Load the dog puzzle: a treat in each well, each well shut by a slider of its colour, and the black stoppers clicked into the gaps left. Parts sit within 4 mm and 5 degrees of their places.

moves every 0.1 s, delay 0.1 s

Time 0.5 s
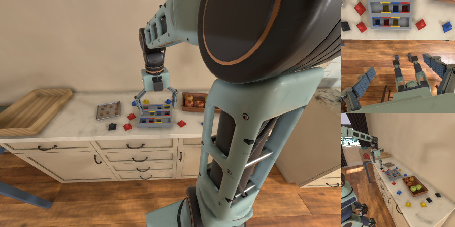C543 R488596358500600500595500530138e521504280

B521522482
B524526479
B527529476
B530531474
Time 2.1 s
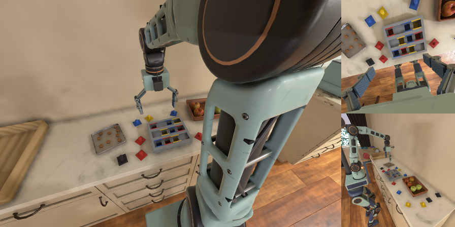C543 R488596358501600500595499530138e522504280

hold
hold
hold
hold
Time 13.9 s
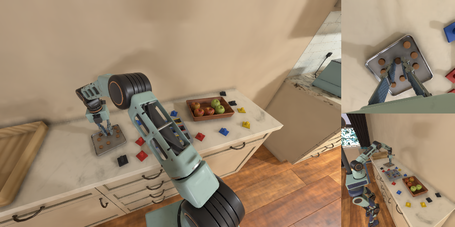C543 R408652371501600500595499531019e473549324

R501490501
R505481501
R520480504
R536487507
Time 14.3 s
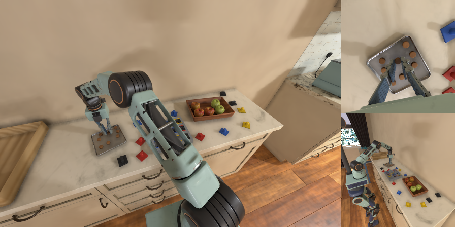C543 R408648372501600500595499531018e475547324

R550491510
R558492511
R561492511
R561492511
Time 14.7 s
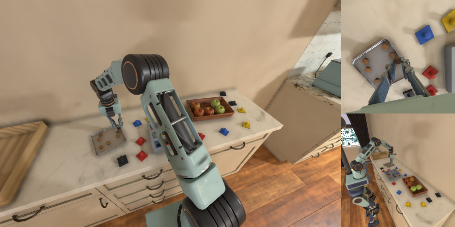C543 R428643375500600501595500531018e488535323

R561493511
R561493512
R560494512
R561495512e533489498
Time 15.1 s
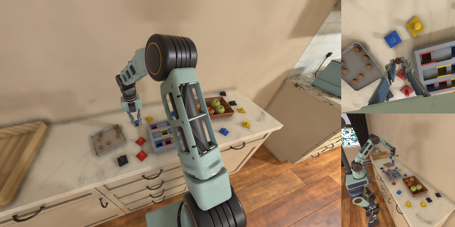C543 R455640380500600500595500531018e503526321

R561496511
R560497511
R557497511
R552497510
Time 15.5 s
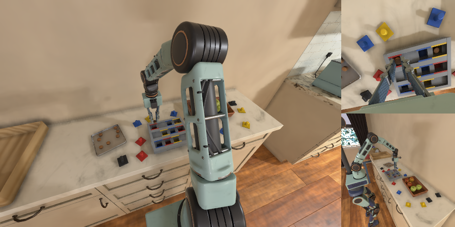C543 R482638385500600500595500531018e517522320

R540500508
R529504505
R514508503
R505508501
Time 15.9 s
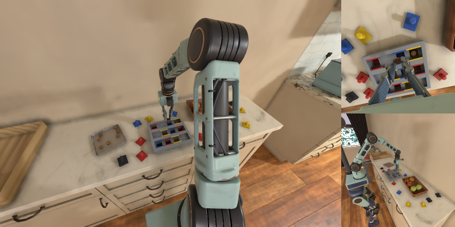C543 R500639388500600500595500531018e524521319

R500505501
hold
hold
hold
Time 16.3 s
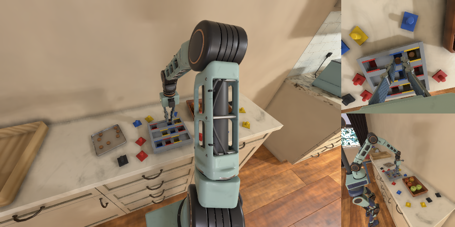C543 R501641388501600500595499531018e524522320

R500507499
R500514499
R500516500
R500514500
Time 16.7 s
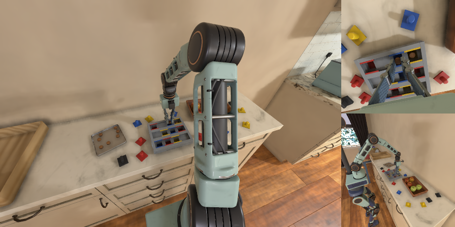C543 R501645388501600500595499531018e524522321

R500509500
R500505500
R500502500
hold
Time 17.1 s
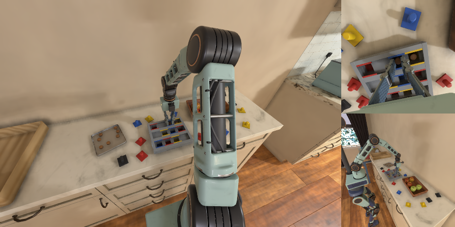C543 R501648388501600500595500531018e524524323

hold
R500500500500500500510
R500500500500500500506
hold
hold
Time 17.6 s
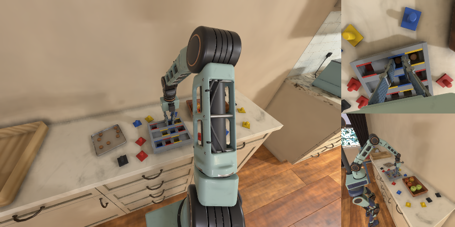C543 R501648388501600500595499531027e524524323

R500498500
R500489500
R497480499500500500505
R483480496500503500500
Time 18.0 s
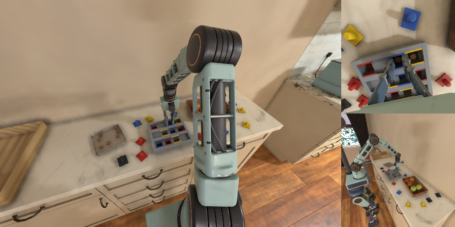C543 R501646388501600500595499531025e524523322

R467486491500506500500
R451493487500509500500
R443497484500511500500
R440498484500512500500
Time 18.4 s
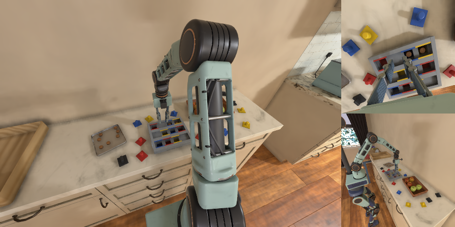C543 R485640384501600500598499520030e515521318

R438498484500512500500
R438499484500512500500
R438499483500512501500e472509501
R438499483500512501500
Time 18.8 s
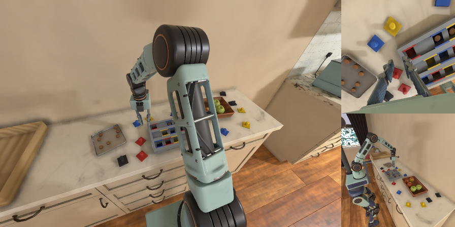C543 R461639378501600500600499505030e504523318

R439498483500511501500
R441499484500511501500
R447500486500510500500
R462504490500507500500
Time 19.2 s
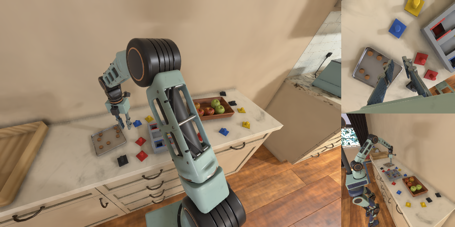C543 R435638371501600500599499487030e491528317

R475509493500505501500
R488510497
R496509499
hold
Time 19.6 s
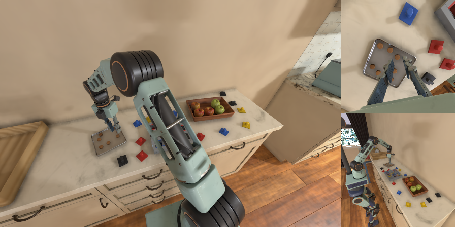C543 R422642368501600500598499479030e482533317

hold
hold
hold
R500511500
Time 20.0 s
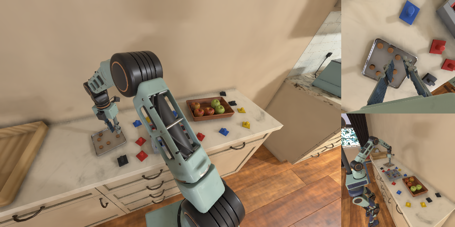C543 R422643368501600500598499479030e482534318

R499520500
R499523500
R500519500
R501511500
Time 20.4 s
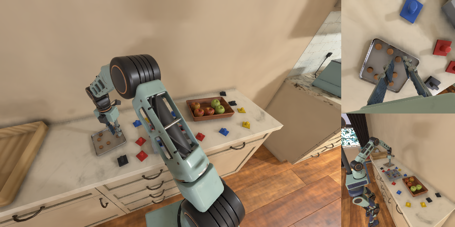C543 R422650368501600500598499479030e480537320

R500504501500500500484
hold
hold
hold
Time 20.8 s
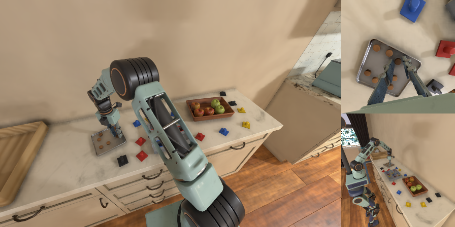C543 R422652368501600500598499479020e480538320

hold
hold
R500498500500500500492
R501489500
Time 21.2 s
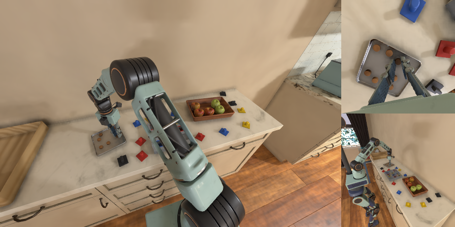C543 R422652368501600500598499479019e480538320

R505481501500498500500
R521481505500494500500
R538485509500490500500
R552488513500486500500
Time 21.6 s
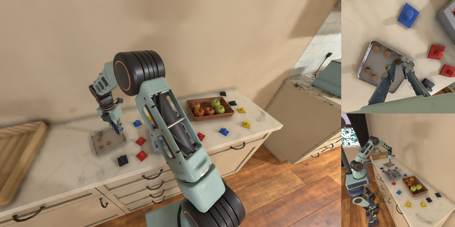C543 R428645369501600500599499485018e484534319

R559489514500484500500
R561490514499484500500e540484502
R561490515499484499500e539487501
R558491515499484499500
